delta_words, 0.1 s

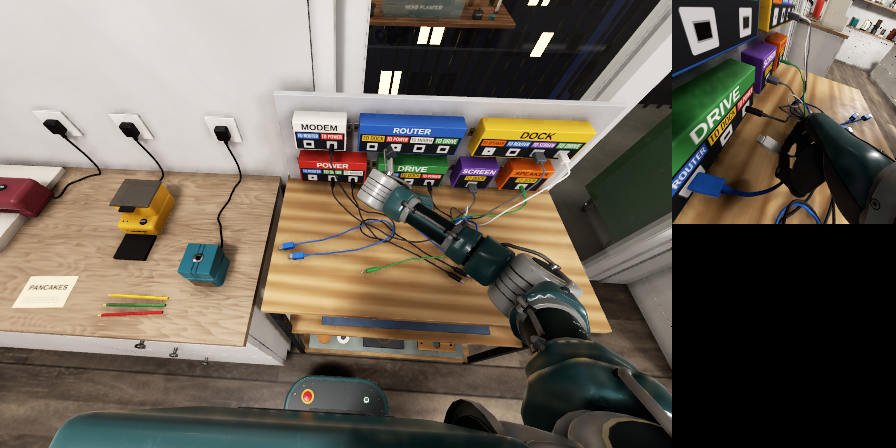R 211 626 444, 8 93 36, 99 -3 -14, 0, tips 17 40 106, 19 55 108, 7 45 63, -10 43 56, -22 42 51. Base. Head 3 57. Camera 665, 0 84 54, 100 0 0

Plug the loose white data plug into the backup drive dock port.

R right 1 down 1 away 6 tipaway 0t501507496i502493495m500500500r499500500l500499500 B500500500 E499500
